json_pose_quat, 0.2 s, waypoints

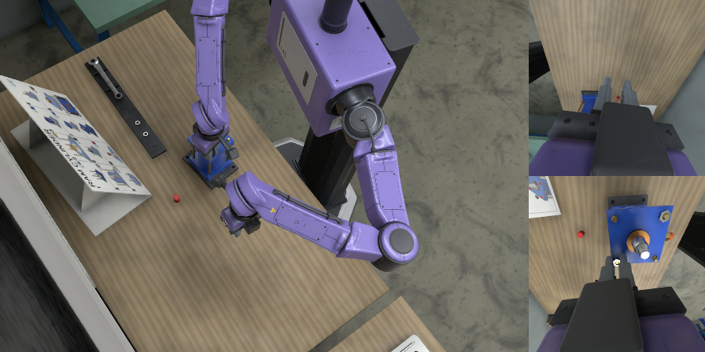R 383 69 176, 0 0 -100, -89 -46 0, 12. L 402 320 261, 0 0 -100, 98 17 0, 22. Base. Camera 667 755 1688, -24 -34 -91, -91 40 9
{"right": {"position": [0.383, 0.069, 0.176], "rotation": [0.000, -0.853, 0.521, -0.001], "gripper": 0.012}, "left": {"position": [0.402, 0.320, 0.261], "rotation": [0.000, 0.643, 0.766, 0.002], "gripper": 0.022}, "base": [0.000, 0.000, 0.000]}

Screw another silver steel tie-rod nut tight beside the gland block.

{"right": {"position": [0.383, 0.069, 0.175], "rotation": [0.000, -0.867, 0.499, -0.001], "gripper": 0.022}}
